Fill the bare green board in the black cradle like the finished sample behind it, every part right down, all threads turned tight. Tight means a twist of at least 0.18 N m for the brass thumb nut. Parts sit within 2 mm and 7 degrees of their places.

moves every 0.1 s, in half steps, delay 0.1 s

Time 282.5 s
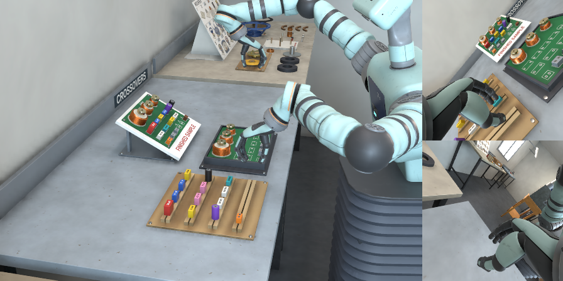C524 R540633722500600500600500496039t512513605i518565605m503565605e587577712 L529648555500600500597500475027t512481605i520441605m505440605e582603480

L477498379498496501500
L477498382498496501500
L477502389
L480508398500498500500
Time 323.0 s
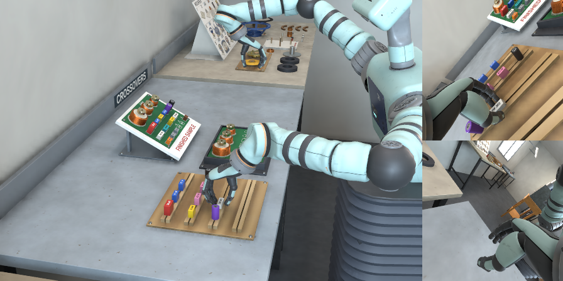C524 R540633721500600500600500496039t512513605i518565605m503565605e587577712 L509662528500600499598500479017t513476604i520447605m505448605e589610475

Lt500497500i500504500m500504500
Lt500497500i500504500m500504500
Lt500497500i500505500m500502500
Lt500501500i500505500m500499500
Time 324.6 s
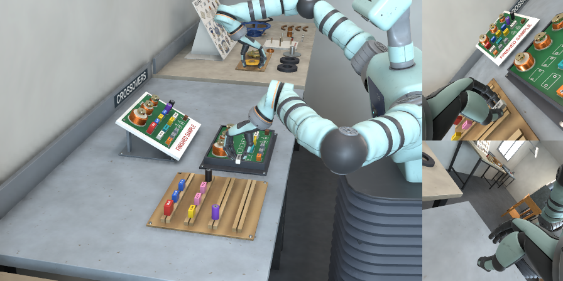C524 R540633722500600500600500496039t512513605i518565605m503565605e587577712 L523650571500600499598500479008t513472604i520452605m506452605e566609494

L536504604
L530514583
L522526558
L514530528
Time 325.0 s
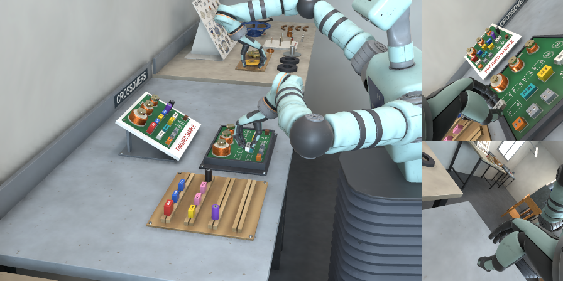C524 R540633722500600500600500496039t512513605i518565605m503565605e587577712 L529653589500600500598500479008t513472604i520452605m506452605e557609508

L505526506
L503514497
hold
hold
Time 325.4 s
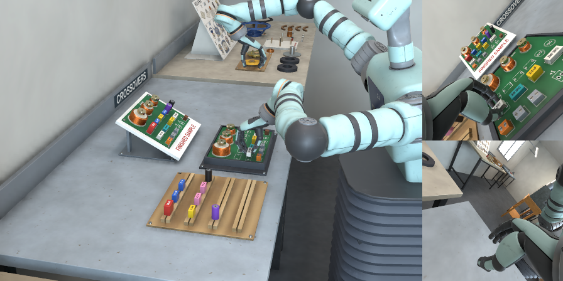C524 R540633722500600500600500496039t512513605i518565605m503565605e587577712 L530658591500600500598500479008t513472604i520452605m506452605e555613511

hold
hold
hold
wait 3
L502498499500502500500
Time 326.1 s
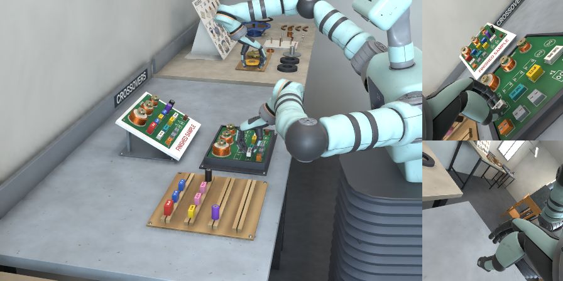C524 R540633722500600500600500496039t512513605i518565605m503565605e587577712 L530657591500600500598500479008t513472604i520452605m506452605e555613511

L500500497499504498500
hold
L502500499500502500500
L502502499
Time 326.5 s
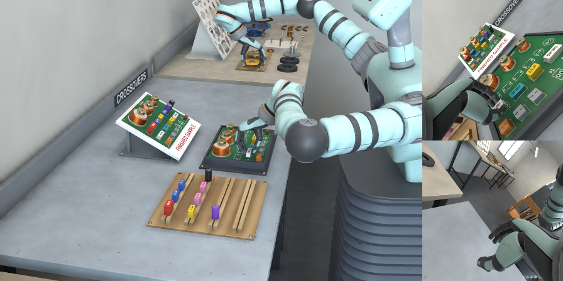C524 R540633722500600500600500496039t512513605i518565605m503565605e587577712 L529658591501600499597499477008t513472604i520452605m506452605e555613511

L503506497
L503508497
L502508499
hold
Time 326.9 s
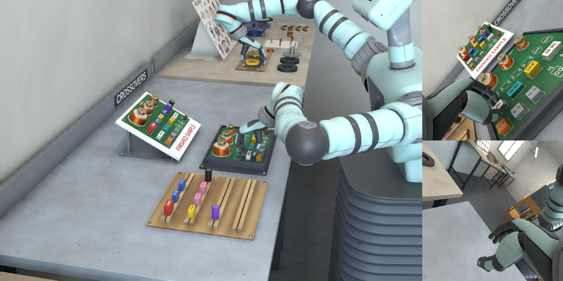C524 R540633722500600500600500496039t512513605i518565605m503565605e587577712 L530660591501600499597499477008t513472604i520452605m506452605e555614511

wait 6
L503498497
hold
hold
Lt501493498i499503499
L503496497t500498500i500501500m500502500
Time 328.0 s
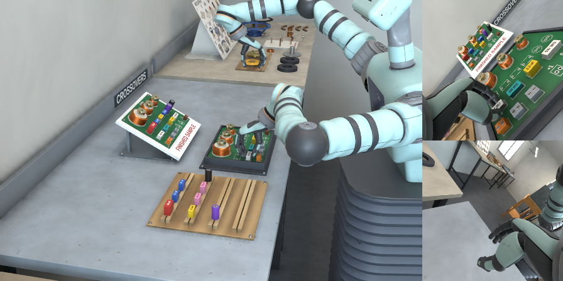C524 R540633722500600500600500496039t512513605i518565605m503565605e587577712 L530660591501600499597499477008t513472604i520452605m506452605e555615511

Lt500501500i500499500m500499500
Lt500501500i500499500m500498500
Lt500502500i500498500m500498500
L502494499t500502500i500497500m500497500
L502484499t500506500i500493500m500493500
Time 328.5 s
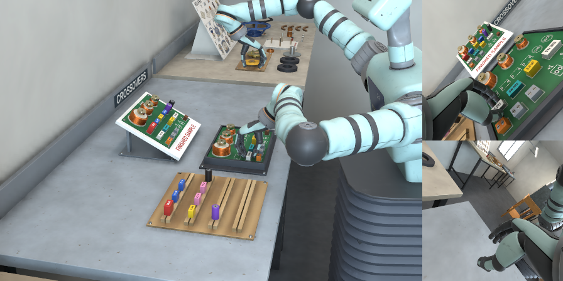C524 R540633722500600500600500496039t512513605i518565605m503565605e587577712 L530660591501600499597499477012t513474604i520450605m506450605e555615510

L499470496t500510500i500489500m500488500
L483462478t500507500m500490500
L463462455t500505500
L444472430501498502500
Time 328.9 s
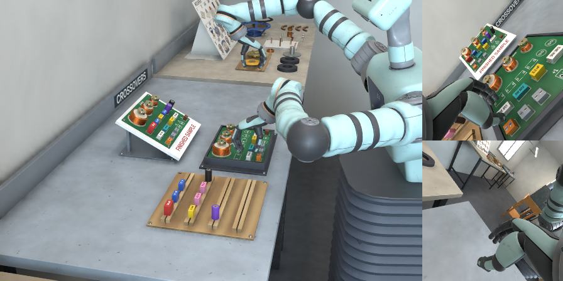C524 R540633722500600500600500496039t512513605i518565605m503565605e587577712 L528655589501600499597499477029t513482604i520440605m506440605e556612509

L429486413
L426494413500498500500
L433496421
L443498433500498503500
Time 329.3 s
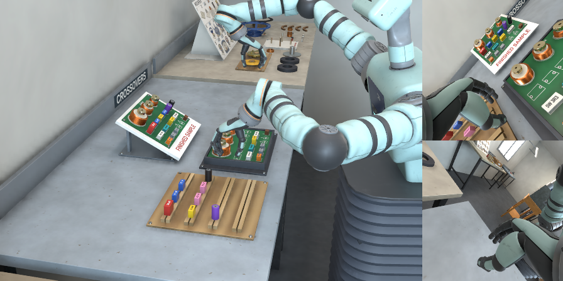C524 R540633722500600500600500496039t512513605i518565605m503565605e587577712 L513652572501600500598499478033t513483604i520438605m506438605e563612497

L455500446500498503500
L471502464
L483504478
L494502490
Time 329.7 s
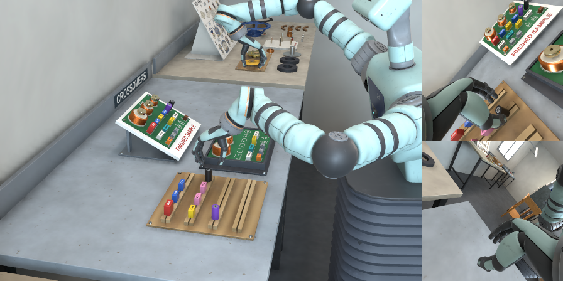C524 R540633722500600500600500496039t512513605i518565605m503565605e587577712 L503652561500600500598500479033t513483604i520438605m506438605e567613493

hold
hold
hold
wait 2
L501496502
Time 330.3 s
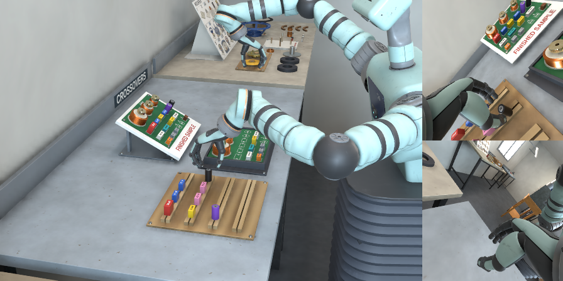C524 R540633722500600500600500496039t512513605i518565605m503565605e587577712 L502653559500600500598500479033t513483604i520438605m506438605e567614492

hold
L503498500
hold
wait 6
L503504500t500495500i500505500m500506500
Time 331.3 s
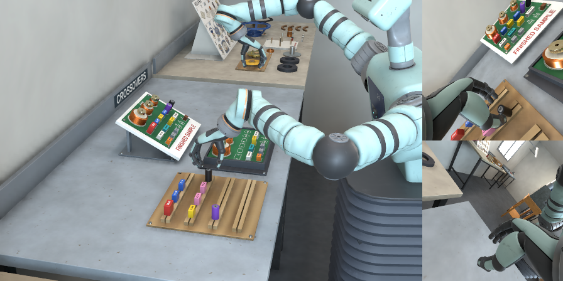C524 R540633722500600500600500496039t512513605i518565605m503565605e587577712 L502653560500600500598500479033t513483604i520438605m506438605e567614493

L504512499
L503516497t500495500
L502516499t500496500i500505500m500506500
L502512499t500496500i500505500m500506500
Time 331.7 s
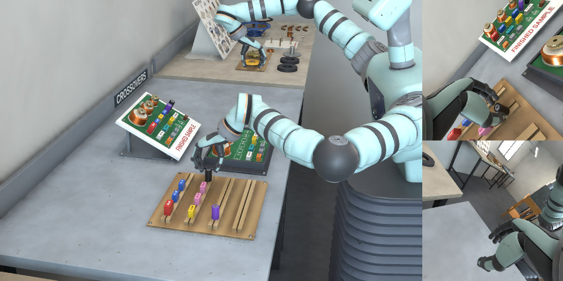C524 R540633722500600500600500496039t512513605i518565605m503565605e587577712 L502656560500600500598500479023t513479604i520443605m506444605e567615493

L502506499i500505500m500506500
L503502500t500496500i499505500m500506500
Lt500496500i500505500m500506500
Lt500501500i500505500m500501499
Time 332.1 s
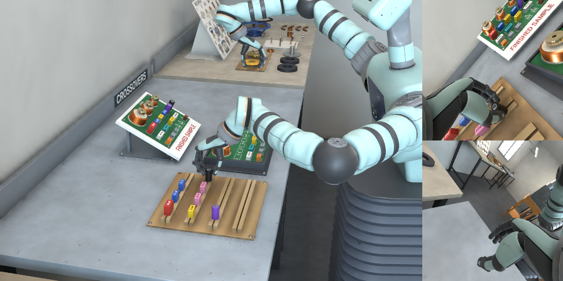C524 R540633722500600500600500496039t512513605i518565605m503565605e587577712 L502658560500600500598500479014t513476604i520449605m506449606e567616493

Li500506500
Lt500495499i499501499m499504498
L503494497t501489498i499501499m499506499
L503482497
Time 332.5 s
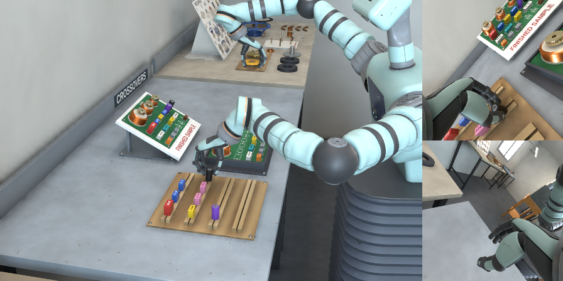C524 R540633722500600500600500496039t512513605i518565605m503565605e587577712 L502658560500600500598500479013t513476605i520452606m505451605e567616493

L503466500i499503499
L505444509t500492498m500506498
L510428520m500506497
L525438555
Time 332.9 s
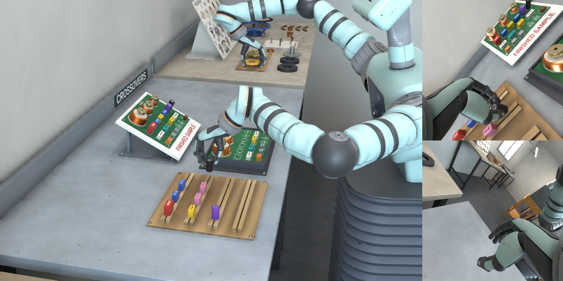C524 R540633722500600500600500496039t512513605i518565605m503565605e587577712 L502649561500600500598500479011t514474605i520450606m505451606e567613493

L538460592
L542480609
L544490613t499490497i499505498
L545496615m500506497
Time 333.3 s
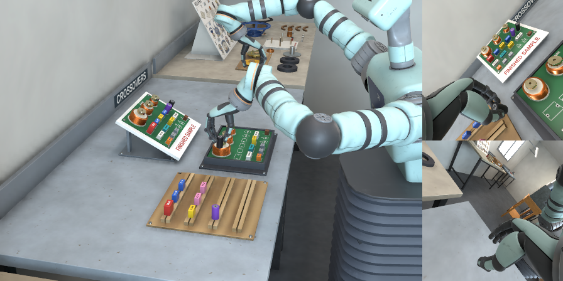C524 R540633722500600500600500496039t512513605i518565605m503565605e587577712 L511642584500600500598500479011t514475605i520451605m505451606e557606508

L546498614t499489496
L547496611
L547496611
L545498612
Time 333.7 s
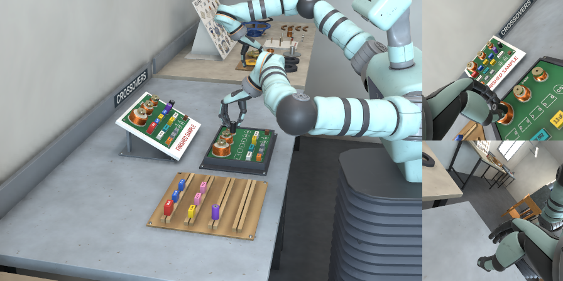C524 R540633722500600500600500496039t512513605i518565605m503565605e587577712 L519642606500600500598500479011t513474604i520451605m506451606e551603524

L544498611
L543504603
L539514593
L528532563
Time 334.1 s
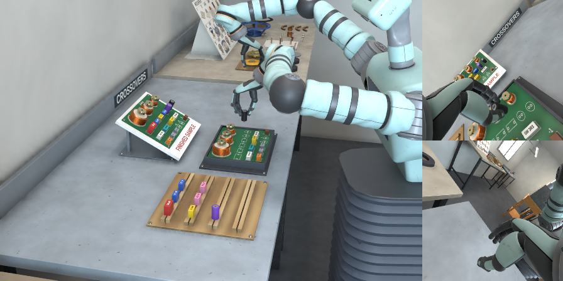C524 R540633722500600500600500496039t512513605i518565605m503565605e587577712 L530644633500600499598500479011t513474604i520451605m506451606e550600553

L515544532
L506542510
L503528500
L503514497
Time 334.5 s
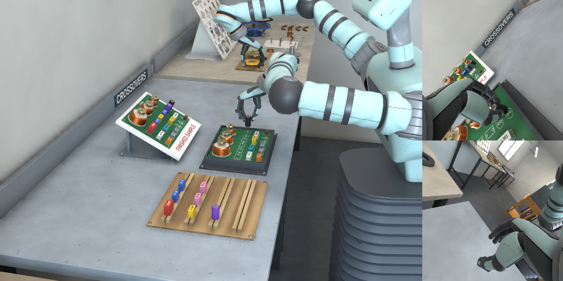C524 R539633722500600500600500496039t512513605i518565605m503565605e587577712 L531652637500600500598500479011t513474604i520451605m506451606e550604557

hold
hold
hold
hold
hold
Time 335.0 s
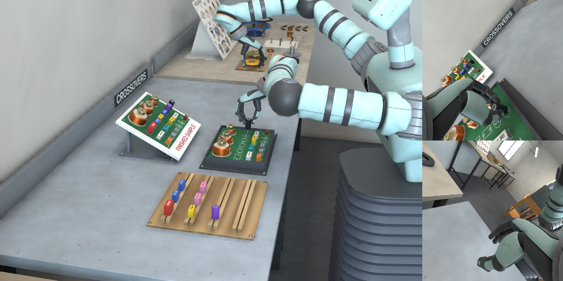C524 R540633722500600500600500496039t512513605i518565605m503565605e587577712 L531654637500600500598500479011t513474604i520451605m506451606e550606557

L502496496
L500496494
hold
hold
Lt498489497
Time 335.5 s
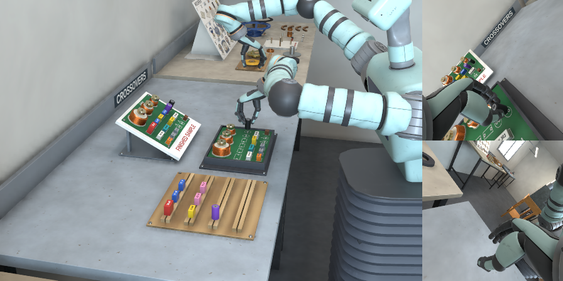C524 R540633722500600500600500496039t512513605i518565605m503565605e587577712 L531654637500600500598500479011t513474604i520451605m506451606e550606557

hold
hold
hold
hold
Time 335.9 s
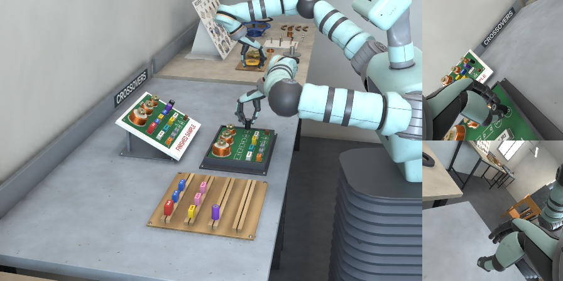C524 R540633722500600500600500496039t512513605i518565605m503565605e587577712 L531654637500600500598500479011t512474604i520451605m506451606e550606557

hold
hold
L502498499497506500500
L503498500493510501500
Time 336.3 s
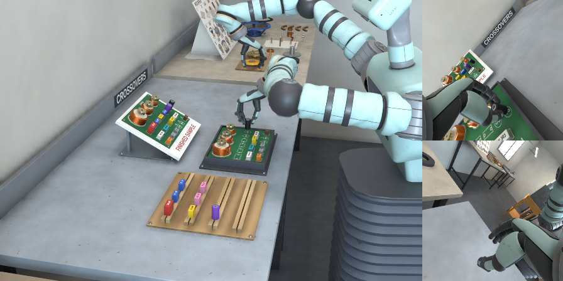C524 R540633722500600500600500496039t512513605i518565605m503565605e587577712 L531654637500600499598500478011t512474604i520451605m506451606e550606557

L503500500491512502500
L503500497494512502500
L503500497496508501500t501489497m499507497
hold
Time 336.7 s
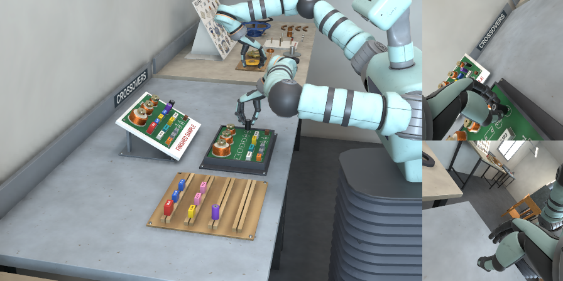C524 R540633722500600500600500496039t512513605i518565605m503565605e587577712 L531654637499600494595500470011t512474604i520451605m506451606e550606557

L502502499
L502506499
L503508497
L503506497
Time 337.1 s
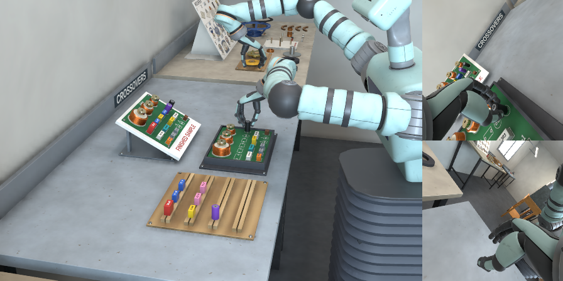C524 R540633722500600500600500496039t512513605i518565605m503565605e587577712 L531656637499600493595499469011t512474604i520451605m505451606e550607558

L503502497
hold
hold
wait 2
Lt500494499i500502500m500503499
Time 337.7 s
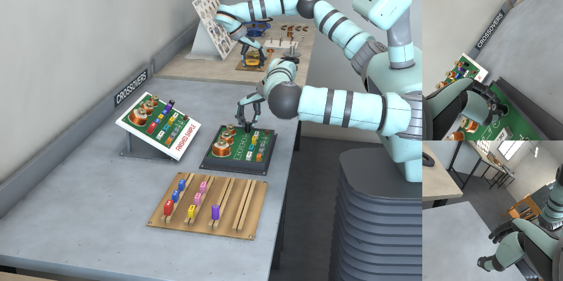C524 R540633722500600500600500496039t512513605i518565605m503565605e587577712 L531657637499600494595499469011t512474604i520451605m505451606e550608558

L502496499t499500500i500501500m500501500
Lt500501500i500499500m500499500
Lt500502500i500498500m500498500
Lt500502500i500497500m500497500
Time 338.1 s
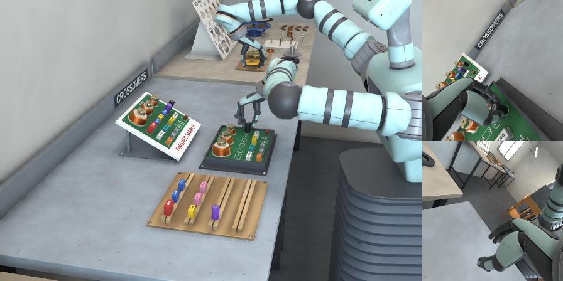C524 R540633722500600500600500496039t512513605i518565605m503565605e587577712 L531657637499600494595499469014t512476605i520450605m505450606e550607558

L503494497t500502500i500497500m500497500
L503484495t500508500i500491500m500489500
L501474486i500490500m500490499
L493474458t501505500
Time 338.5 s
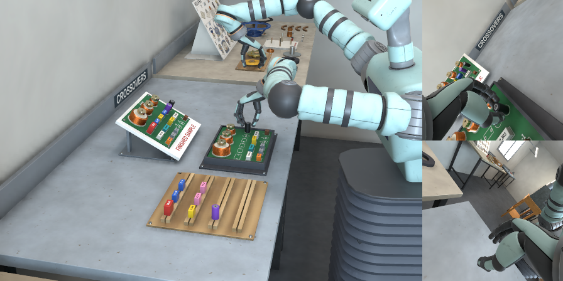C524 R540633722500600500600500496039t512513605i518565605m503565605e587577712 L531654636499600494595499469028t512482605i520442605m505441606e550606556

L486480427
L481488400502498499500
L481494384
L478496378502498499500
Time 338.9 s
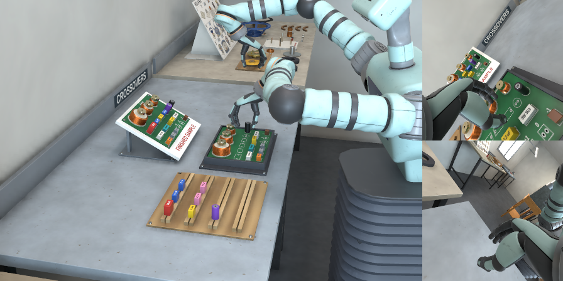C524 R540633722500600500600500496039t512513605i518565605m503565605e587577712 L528652620499600495595500470033t513484605i520438605m505438605e549605543

L478496378502496499500
L478498378502496499500
L478498378502496499500
L477498377500496500500
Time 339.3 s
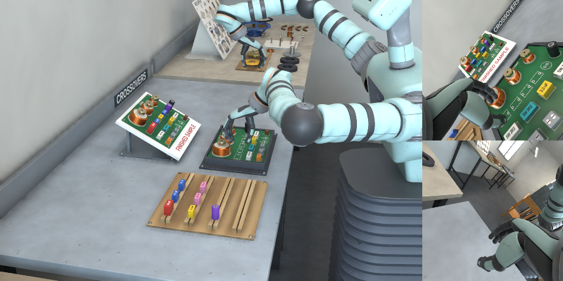C524 R540633722500600500600500496039t512513605i518565605m503565605e587577712 L522652593499600497596500472033t513484605i520438605m505438605e553606517

L477498377500496500500
L478498378502496499500
L478498381502496499500
L478498381503494500500
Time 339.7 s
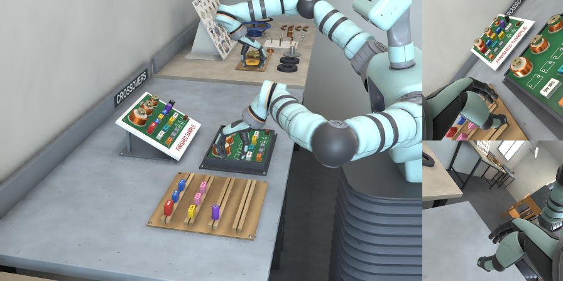C524 R540633722500600500600500496039t512513605i518565605m503565605e587577712 L516652563500600498597500475033t513484605i520438605m505438605e570607490

L477496379
L477496379500496500500
L478498381502496499500
L479498385
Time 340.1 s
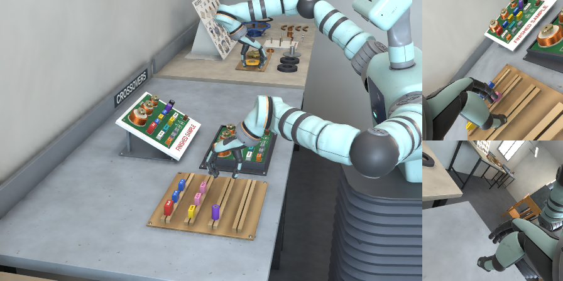C524 R540633722500600500600500496039t512513605i518565605m503565605e587577712 L511652540500600499597500478033t513484605i520438605m505438605e582605480

L481498397500498500500
L484498413
L489500430
L493502453
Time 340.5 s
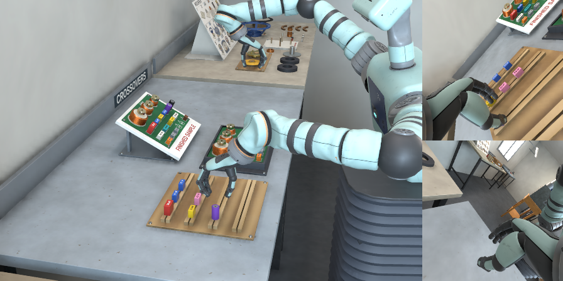C524 R540633721500600500600500496039t512513605i518565605m503565605e587577712 L507652519500600500598500479033t513484605i520438605m505438605e592603474

L496504471
L499502487
hold
hold
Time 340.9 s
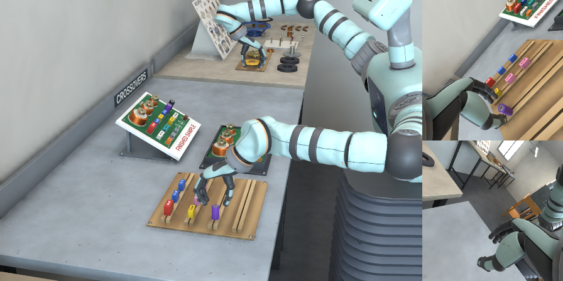C524 R540633721500600500600500496039t512513605i518565605m503565605e587577712 L506653514500600500598500479033t513484605i520438605m505438605e594603473

hold
hold
L503498503
L501498504
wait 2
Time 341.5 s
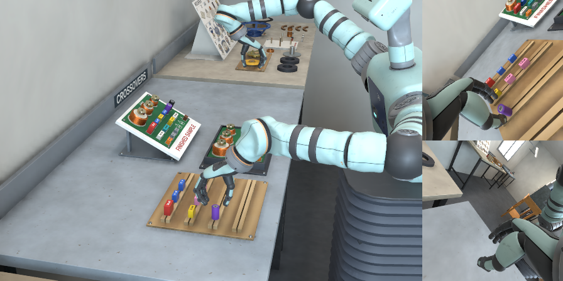C524 R540633721500600500600500496039t512513605i518565605m503565605e587577712 L506653514500600500598500479033t513484605i520438605m505438605e594603474

L503496500
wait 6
L503504500t500494500i500505500m500505500
L503512500
L503516500t500494500i500505500m500505500
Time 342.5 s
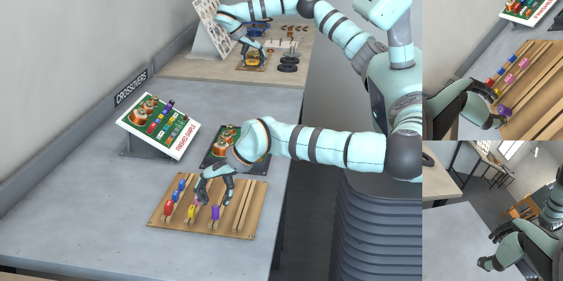C524 R540633721500600500600500496039t512513605i518565605m503565605e587577712 L506654514500600500598500479032t513483605i520439605m505438605e594603474

L503516500t500495500i500505500m500505500
L503512500t500496500i500505500m500505500
L503506500t500496500i500505500m500505500
L503502500t500496500i500506500m500505500
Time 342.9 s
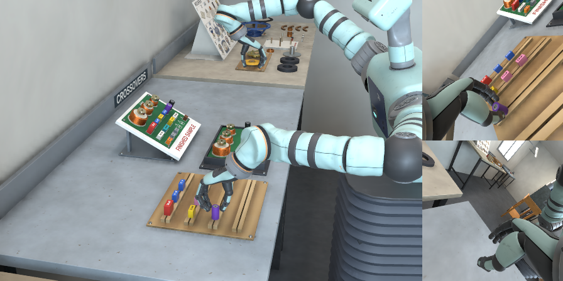C524 R540633721500600500600500496039t512513605i518565605m503565605e587577712 L506657514500600500598500479019t513476605i520445606m505445605e594604473

Lt500496500i500506500m500505500
Lt499500500i500506500m500501500
Lt500496499i500502499m500501499
Lt501491497i499502498m500503498
